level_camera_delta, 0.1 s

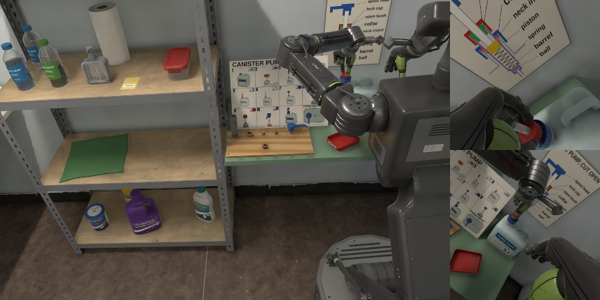R 514 663 1095, 0 100 0, -4 0 100, 96, tips 15 -12 123, 21 106 124, 4 106 125, -13 107 122, -28 104 102. L 440 793 1384, 1 100 -1, -4 -1 -100, 24, tips 15 -26 124, 25 -66 125, 6 -65 125, -10 -41 58, -21 -40 53. Base. Camera 1742, -6 65 76, 100 9 0

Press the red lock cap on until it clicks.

R500500500500500500500t500500500 L501500500500500500485t504467487i497515495m500514494r500499498l500499498
